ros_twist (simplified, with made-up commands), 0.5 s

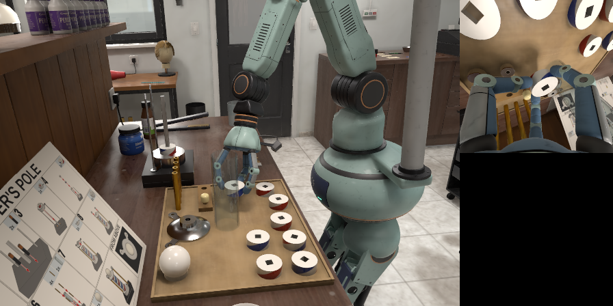R 372 186 70, 21 39 -90, 42 79 44, 41, tips 0 -16 133, 31 16 148, -30 16 148. Base. Camera 454 982 494, -8 -92 -39, -99 10 -3

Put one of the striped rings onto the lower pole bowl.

twist: {linear: {x: 0.101, y: -0.150, z: 0.150}, angular: {x: -0.03, y: 0.01, z: -0.30}}
gripper: {position: 0.026}
thumb: {thumb_x: 0.000, thumb_y: 0.000, thumb_z: 0.000}
index: {index_x: 0.000, index_y: 0.000, index_z: 0.000}
middle: {middle_x: 0.000, middle_y: 0.000, middle_z: 0.000}
cmd_vel: {linear: {x: 0.000, y: 0.000}, angular: {z: 0.000}}
